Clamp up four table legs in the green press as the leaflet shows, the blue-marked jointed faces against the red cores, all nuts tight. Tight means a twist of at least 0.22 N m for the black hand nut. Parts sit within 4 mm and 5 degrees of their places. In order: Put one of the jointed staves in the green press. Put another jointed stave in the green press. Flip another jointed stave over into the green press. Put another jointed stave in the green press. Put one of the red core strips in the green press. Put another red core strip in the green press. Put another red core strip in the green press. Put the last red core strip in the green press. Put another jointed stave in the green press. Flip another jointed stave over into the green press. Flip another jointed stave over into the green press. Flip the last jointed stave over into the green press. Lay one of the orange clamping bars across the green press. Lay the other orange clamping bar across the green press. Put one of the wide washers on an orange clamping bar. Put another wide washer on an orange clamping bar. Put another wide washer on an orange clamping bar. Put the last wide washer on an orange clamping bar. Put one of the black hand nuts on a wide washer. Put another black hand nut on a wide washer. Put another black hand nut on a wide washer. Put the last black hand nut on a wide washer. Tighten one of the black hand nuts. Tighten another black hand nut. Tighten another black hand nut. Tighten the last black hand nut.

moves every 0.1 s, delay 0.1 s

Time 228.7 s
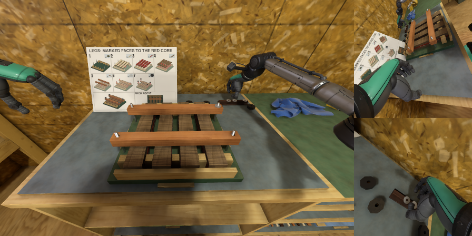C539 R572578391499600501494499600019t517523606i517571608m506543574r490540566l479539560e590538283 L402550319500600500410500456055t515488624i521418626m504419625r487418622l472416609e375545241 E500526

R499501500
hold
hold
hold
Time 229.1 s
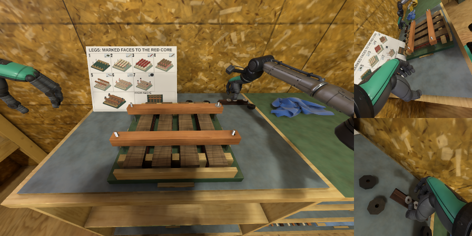C539 R572580391499600502495498600019t517523606i517571608m506543574r490540566l479539560e591538283 L402550319500600500410500456055t515488624i521418626m504419625r487418622l472416609e375545241 E500526

R500506499
R500511498
R501512498500500499500
R501510499
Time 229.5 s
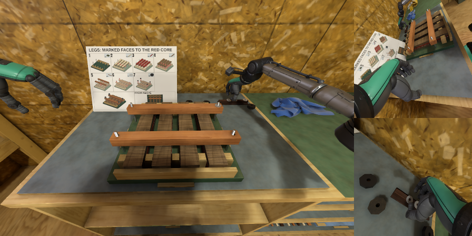C539 R572582391499600502495498600019t517523606i517571608m506543574r490540566l479539560e591539283 L402550319500600500410500456055t515488624i521418626m504419625r487418622l472416609e375545241 E500526

R500507499
R500506500
R500503500
hold
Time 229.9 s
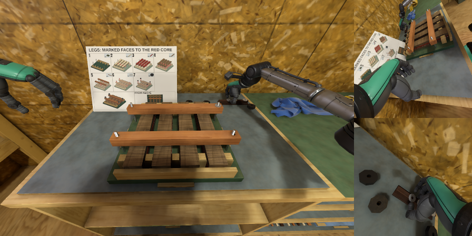C539 R572586390500600502495498600019t517523606i517571608m506543574r490540566l479539560e592540282 L402550319500600500410500456055t515488624i521418626m504419625r487418622l472416609e375545241 E500526

hold
hold
Rt501505500i501495500
hold
Ri500495500
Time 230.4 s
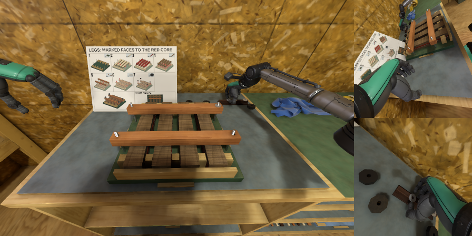C539 R572586390500600502495498600015t517525606i517568608m506543574r490540566l479539560e592541282 L402550319500600500410500456055t515488624i521418626m504419625r487418622l472416609e375545241 E500526

Rt500502500i500495500
Ri501495500
Rt500502500i501495500
Rt500500499i500499499
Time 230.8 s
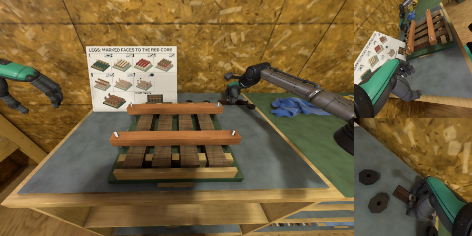C539 R572586390500600502495498600010t517528607i518563608m506543574r490540566l479539560e592541282 L402550319500600500410500456055t515488624i521418626m504419625r487418622l472416609e375545241 E500526

Rt500502498i500498498m500500497r500500497l500500497
Rl501500497
Rt500504499i500496499m500500497r500500497
Rm500500497r500500497l501501498
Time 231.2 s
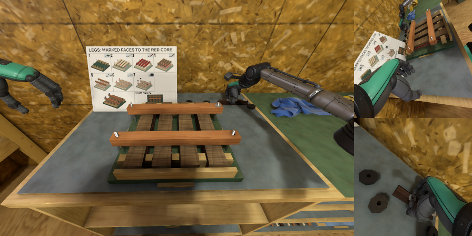C539 R572586390500600502495498600009t518529606i518563607m506543571r491540563l479539557e592541282 L402550319500600500410500456055t515488624i521418626m504419625r487418622l472416609e375545241 E500526

Ri501495499m500500497l500500498
Rm500500497r499500497l500500498
R500499500m500500497l500500498
R500495500
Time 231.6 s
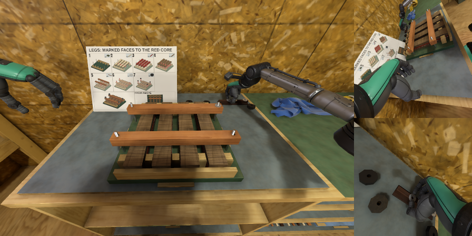C539 R572586390500600502495498600009t518529607i518563608m506544567r490540560l479540554e592541283 L402550319500600500410500456055t515488624i521418626m504419625r487418622l472416609e375545241 E500526

R500486500m500501498r500501498l500501498
R500474500
R500462497500499500500
R499453492500497500500m500500499r500502499
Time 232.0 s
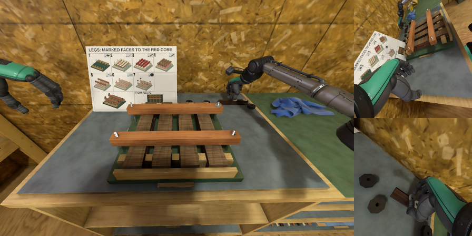C539 R572579390500600502494498600009t518529607i518563608m506544565r490541558l478541552e592539282 L402550319500600500410500456055t515488624i521418626m504419625r487418622l472416609e375545241 E500526

R498453480500494500500e516480489
R496463464500489500500e531486478
R494474451499485500500e539494469
R493483445499482500500e538500468
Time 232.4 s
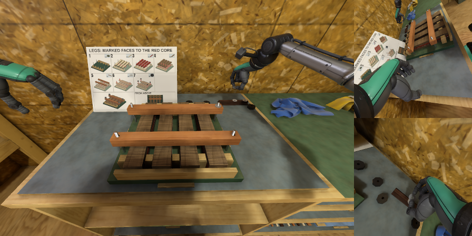C539 R571562380500600503483497599009t518530607i518563608m506544564r490542557l478541552e598532278 L402550319500600500410500456055t515488624i521418626m504419625r487418622l472416609e375545241 E500526

R490486444499482500500e533501468
R487489444499483500500e528501469
R483491444498484500500
R480495445498485501500
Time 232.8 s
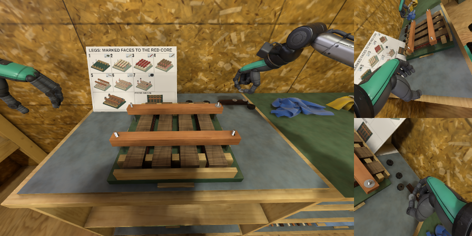C539 R566557358501600503461497592009t518530607i518563608m506544564r490542557l478541552e612532264 L402550319500600500410500456055t515488624i521418626m504419625r487418622l472416609e375545241 E500526

R476497446498486501500
R474499448499487500500
R473499448499488500500
R472499448499488500500
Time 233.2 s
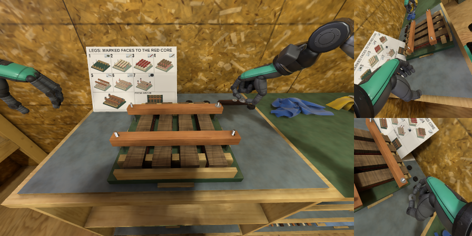C539 R556555336501600503444498583009t518530607i518563608m506544564r490542557l478541552e620534254 L402550319500600500410500456055t515488624i521418626m504419625r487418622l472416609e375545241 E500526

R472499449498489501500
R473499450498489501500e506498486
R477502457498490500500e506498487
R483505468499493500500
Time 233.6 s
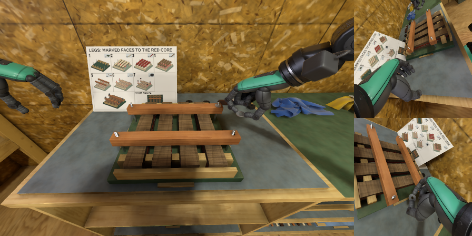C539 R545554316500600502432498573009t518530607i518563608m506544564r490542557l478541552e623533247 L402549319500600500410500456055t515488624i521418626m504419625r487418622l472416609e375545241 E500526

R490506482499496501500
R496504492499498501500
hold
hold
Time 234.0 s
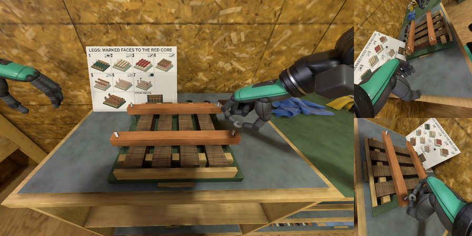C539 R542557309500600502428499569009t518530607i518563608m506544564r490542557l478541552e624534244 L402550319500600500410500456055t515488624i521418626m504419625r487418622l472416609e375545241 E500526

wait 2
R500500500
R500501500499500501500
R499501500498500502500
R499501500497500502500
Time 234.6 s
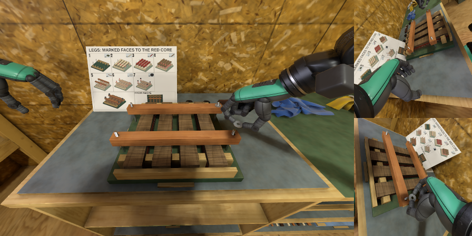C539 R542557309499600501428499569009t518530607i518563608m506544564r490542557l478541552e624534244 L402550319500600500410500456055t515488624i521418626m504419625r487418622l472416609e375545241 E500526

R499502499496500503500
R498503499494500504500
R499504499494500504500
R499505500496500503500
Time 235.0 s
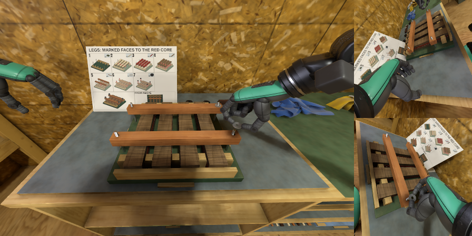C539 R541558309495600495428500569009t518530607i518563608m506544564r490542557l478541552e624534244 L402550319500600500410500456055t515488624i521418626m504419625r487418622l472416609e375545241 E500526

R500505500498500502500
R500505499
R500505499
R499506500
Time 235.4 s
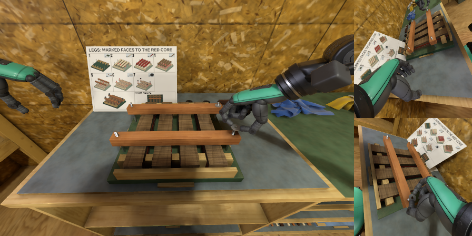C539 R541560309492599491428500569009t518530607i518563608m506544564r490542557l478541552e624535244 L402550319500600500410500456055t515488624i521418626m504419625r487418622l472416609e375545241 E500526

R500506500
R500506500
R500505499
R500505499
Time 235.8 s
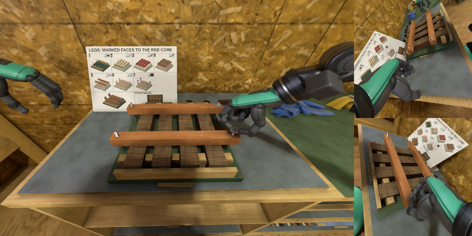C539 R541562309492599491428500569009t518530607i518563608m506544564r490542557l478541552e624536244 L402550319500600500410500456055t515488624i521418626m504419625r487418622l472416609e375545241 E500526

R500505500
R500506500
R500504500
hold
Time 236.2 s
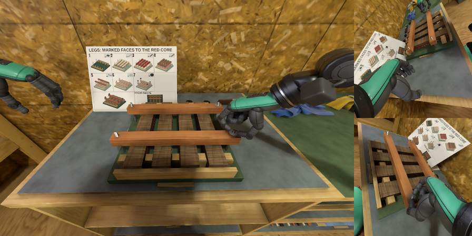C539 R541565309492599491428500569009t518530607i518563608m506544564r490542557l478541552e625536243 L402550319500600500410500456055t515488624i521418626m504419625r487418622l472416609e375545241 E500526

hold
Rt500501499i500496498
Ri500499500
Rt500499500i500501500
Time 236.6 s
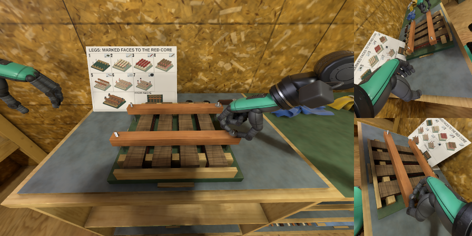C539 R541565309492599491428500569009t518530607i518562608m506544564r490542557l478541552e625536243 L402550319500600500410500456055t515488624i521418626m504419625r487418622l472416609e375545241 E500526

Rt500498500i500502500
Rt500497500i500502500
R500498500t499496500i499505500m500500502r500499502l500500501
R500490500t499495500i499507499m500499505r500499504l500499504
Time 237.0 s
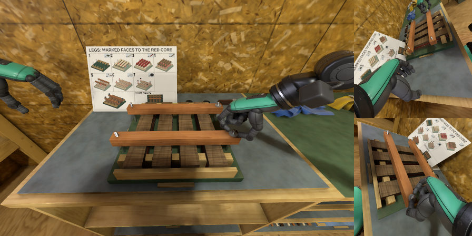C539 R541565309492599491428500569013t518526606i517566608m506544565r490542558l478541552e625536243 L402550319500600500410500456055t515488624i521418626m504419625r487418622l472416609e375545241 E500526

R501481502i499505499m500500506l500499503
R508477513500503499500m500500506r500500504
R517479526500506499500m500500505l500500502
R526486538501508499500
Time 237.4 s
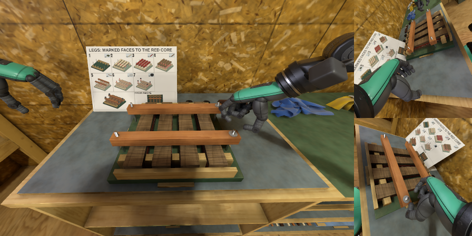C539 R543558312492599491430501571019t517523607i517571608m506544572r490541562l478540555e624535245 L402550319500600500410500456055t515488624i521418626m504419625r487418622l472416609e375545241 E500526

R530493544501509499500r500500502e495496511
R532497546501510499500l501500502e495496511
R532497547502511498500
R532498547502511498500r500499501
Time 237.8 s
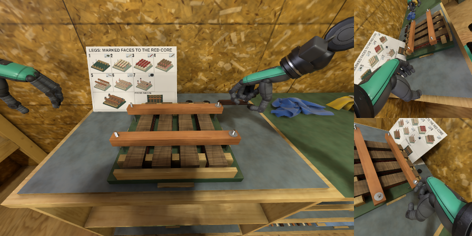C539 R555555330492599493440501580019t517523607i517571608m506544574r490541565l479540558e622533250 L402550319500600500410500456055t515488624i521418626m504419625r487418622l472416609e375545241 E500526

R531498547502511498500l500499501
R530501547502511498500r500499501
R528503549502512498500
R525507550502513498500e483496524
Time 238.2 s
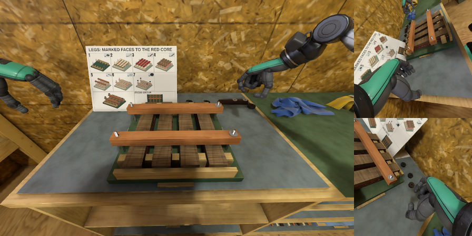C539 R568554349494600496453501588019t517523607i517571608m506544574r490540566l479539559e618533257 L402549319500600500410500456055t515488624i521418626m504419625r487418622l472416609e375545241 E500526

R521512551502514497500e480496525
R517517552503515497500e477498527
R513522551503516497500
R510524551503517497500
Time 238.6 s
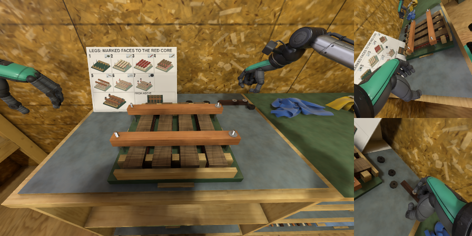C539 R576560370495600498471501596019t517523607i517571608m506544574r490540566l479539559e609532268 L402550319500600500410500456055t515488624i521418626m504419625r487418622l472416609e375545241 E500526

R508527549503516497500
R506533541502514498500
R504536530502510498500
R502532517502506498500
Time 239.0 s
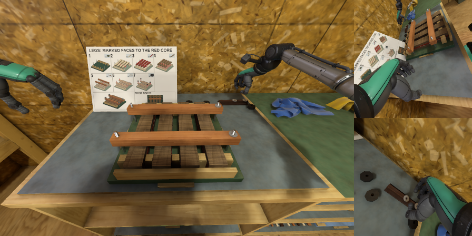C539 R580572388497600500491500600019t517523607i517571608m506544574r490540566l479539559e595535280 L402550319500600500410500456055t515488624i521418626m504419625r487418622l472416609e375545241 E500526

R501524507
R501513502
hold
hold
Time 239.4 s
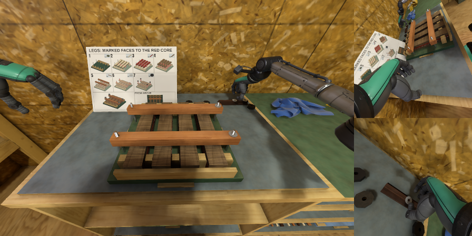C539 R580580391499600501495499600019t517523607i517571608m506544574r490540566l479539559e591539283 L402550319500600500410500456055t515488624i521418626m504419625r487418622l472416609e375545241 E500526

hold
hold
R501506498
R502511497
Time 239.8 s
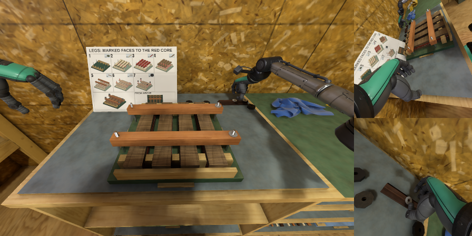C539 R580581391499600502495498600019t517523607i517571608m506544574r490540566l479539559e591539283 L402550319500600500410500456055t515488624i521418626m504419625r487418622l472416609e375545241 E500526

R502512498500500499500
R500509499
R499508499e501500500
R500506500
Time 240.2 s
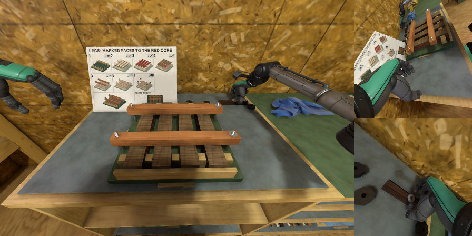C539 R581585391500600502495498600019t517523607i517571608m506544574r490540566l479539559e593541282 L402550319500600500410500456055t515488624i521418626m504419625r487418622l472416609e375545241 E500526

R500502500
hold
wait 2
Rt500505500i500495500
hold
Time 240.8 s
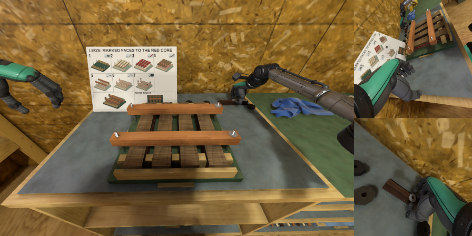C539 R580586391500600502495498600019t517523607i517571608m506544574r490540566l479539559e593540282 L402550319500600500410500456055t515488624i521418626m504419625r487418622l472416609e375545241 E500526

Ri501495500
Ri501495500
Rt501502500i501495500
Ri500495500
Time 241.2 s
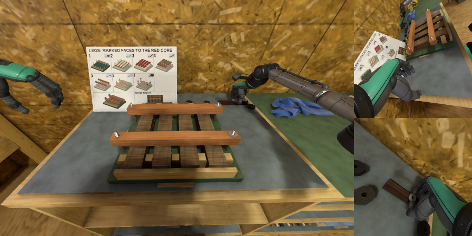C539 R581586391500600502495498600011t517528607i518564608m506544574r490540566l479539559e593540282 L402550319500600500410500456055t515488624i521418626m504419625r487418622l472416609e375545241 E500526

Rt500500499i500499499
Rt499502498i500498498m500500497r500500497l501501498
hold
Rt500504499i500496499m500500497r500500497l501500497
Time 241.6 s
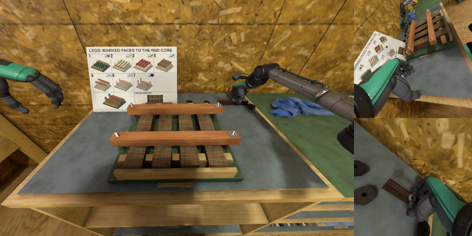C539 R581586391500600502495498600010t517528606i518562607m506544573r490540565l479539559e593540282 L402550319500600500410500456055t515488624i521418626m504419625r487418622l472416609e375545241 E500526

Rm500500497r500500497l500500498
Ri501496499m500500497r500500497l500500498
Rm500500497r500500497l500500498
R501499500m500500497l500501498
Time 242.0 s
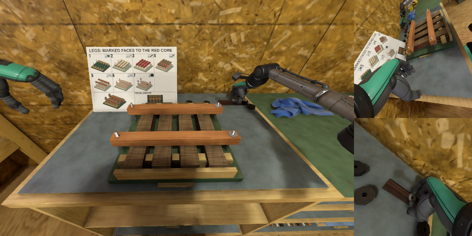C539 R580586391500600502495498600008t517530606i518562608m507544569r490540561l479539556e593540282 L402550319500600500410500456055t515488624i521418626m504419625r487418622l472416609e375545241 E500526

R500495500
R500487500m500501498r500501499l500501498
R500477500
R499465498
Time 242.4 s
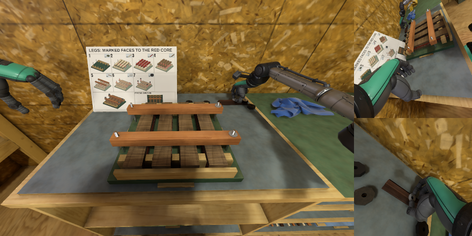C539 R581584390500600502495498600008t518530606i518562608m507544566r490540559l479540553e593540282 L402550319500600500410500456055t515488624i521418626m504419625r487418622l472416609e375545241 E500526

R497455495m500500499r499501499
R492454486500499500500
R486463472e524484483
R480474460499498500500e532488474
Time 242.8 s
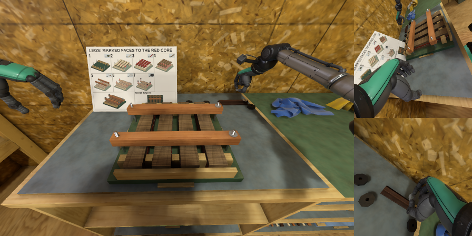C539 R579568388500600502494498600008t518530606i518563608m507545564r490541558l478541552e594534281 L402550319500600500410500456055t515488624i521418626m504419625r487418622l472416609e375545241 E500526

R476482453499497500500
R472487453499497500500
R468490456499497500500
R462491461499497500500
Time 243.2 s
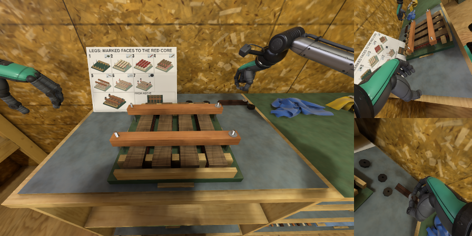C539 R569559371500600503491498600008t518530606i518563608m507545564r490542558l478541552e607530271 L402550319500600500410500456055t515488624i521418626m504419625r487418622l472416609e375545241 E500526

R456493467
R452495475499498500500e494492505
R448496482e487492512
R446498488e480492518
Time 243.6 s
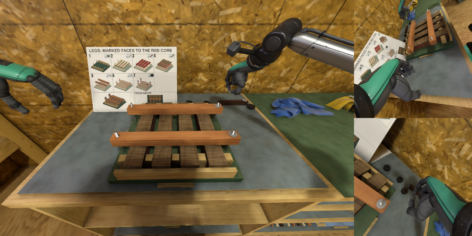C539 R552556358500600503488497599008t518530606i518563608m507545564r490542558l478541552e608529268 L402550319500600500410500456055t515488624i521418626m504419625r487418622l472416609e375545241 E500526

R444499491499499501500e476493520
R445499493500498500500e472491521
R445499493500498500500
R445500493
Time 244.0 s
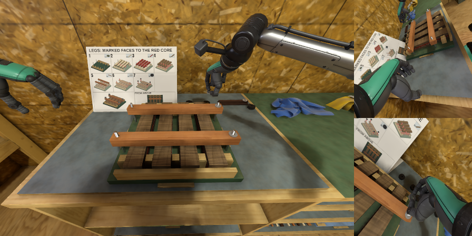C539 R530555353500600502486498599008t518530606i518562608m507545564r490542558l478541552e599525276 L402550319500600500410500456055t515488624i521418626m504419625r487418622l472416609e375545241 E500526

R445499493
R445499493501499500500e463492517
R446499493e461492515
R445499493e459494513
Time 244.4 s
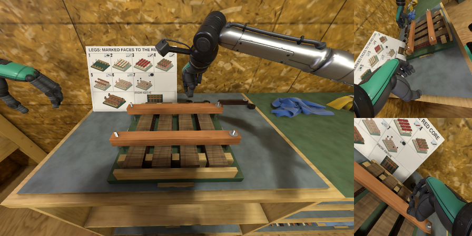C539 R507555350500600501485499599008t518531606i518562608m507545564r490542558l478541552e585522284 L402549319500600500410500456055t515488624i521418626m504419625r487418622l472416609e375545241 E500526

R445499493500499501500e455495512
R445499493500498500500e454496509
R446500493e453496506
R446499493501499500500e451496503
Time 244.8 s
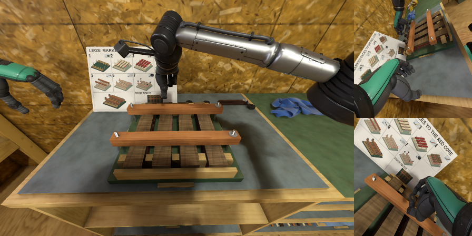C539 R485555348500600501483499599008t518531606i518562608m507545564r490542558l478541552e567520289 L402550319500600500410500456055t515488624i521418626m504419625r487418622l472416609e375545241 E500526

R447499494501499501500e452499500
R455500494e459501498
R468504495e471500497
R483507497e483502499
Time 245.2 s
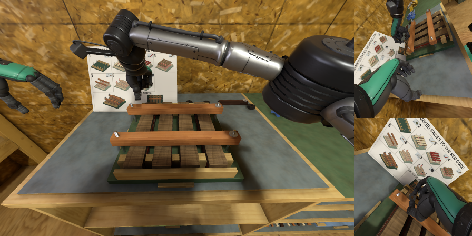C539 R462556345500600501482499598008t518531606i518562608m507545564r490542558l478541552e545520289 L402550319500600500410500456055t515488624i521418626m504419625r487418622l472416609e376545241 E500526

hold
R499500501
hold
hold
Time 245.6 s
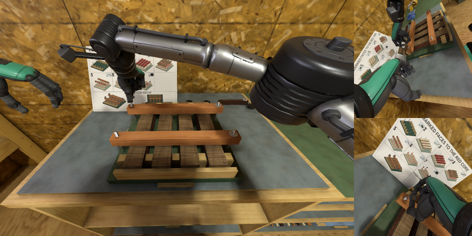C539 R459557344500600502482498598008t518531606i518562608m507545564r490542558l478541552e543520288 L402549319500600500410500456055t515488624i521418626m504419625r487418622l472416609e375545241 E500526

hold
hold
hold
R499501499
R497503498t499500499i500495497r500501499
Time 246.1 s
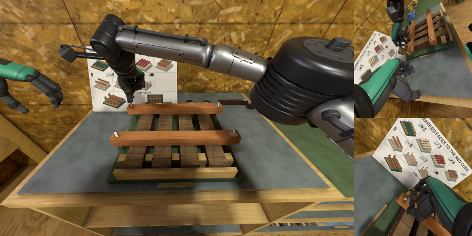C539 R459557345499600502482498598008t518531606i518562608m507545564r490542558l478541552e543520288 L402550319500600500410500456055t515488624i521418626m504419625r487418622l472416609e375545241 E500526

R496504498500499501500
R497504499
R498504499
R499505499
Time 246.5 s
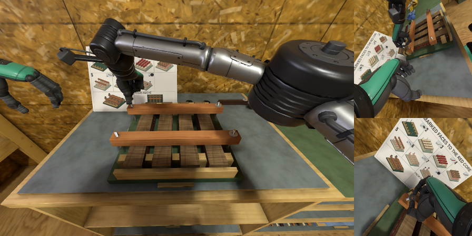C539 R457558344498600502481498598008t517529606i518562607m507545564r490542557l478541552e543521289 L402550319500600500410500456055t515488624i521418626m504419625r487418622l472416609e375545241 E500526

R499505499
R500505500
R500505500
R501505500
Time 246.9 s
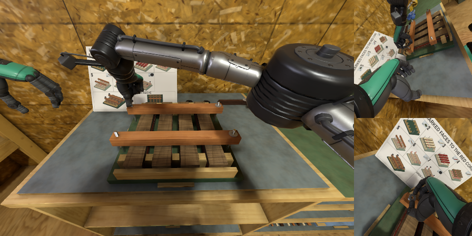C539 R457561344499600502481498598008t517529606i518562607m507545564r490542557l478541552e543522289 L402550319500600500410500456055t515488624i521418626m504419625r487418622l472416609e375545241 E500526

R501505500
R500505500
R500500500
R500499499
